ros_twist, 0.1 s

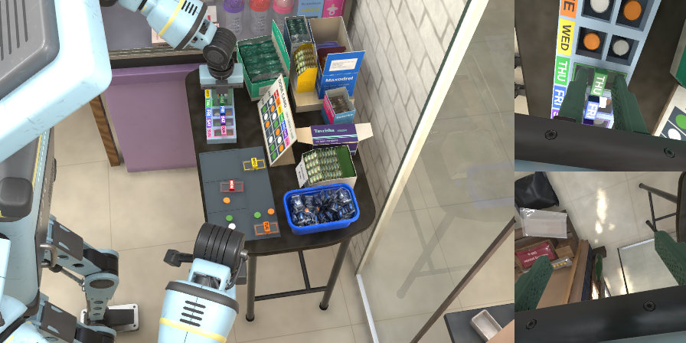R 400 -164 949, 0 0 -100, 0 100 0, 110. L 416 471 736, 1 0 -100, 100 1 1, 26. Base. Camera 415 -579 2066, 5 52 -85, 100 -6 2

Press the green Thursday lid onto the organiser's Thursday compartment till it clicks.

right_twist: {linear: {x: 0.000, y: 0.000, z: 0.000}, angular: {x: 0.00, y: 0.00, z: 0.00}}
right_gripper: {position: 0.110}
left_twist: {linear: {x: 0.000, y: 0.000, z: 0.000}, angular: {x: 0.00, y: 0.00, z: 0.00}}
left_gripper: {position: 0.026}
cmd_vel: {linear: {x: 0.000, y: 0.000}, angular: {z: 0.00}}
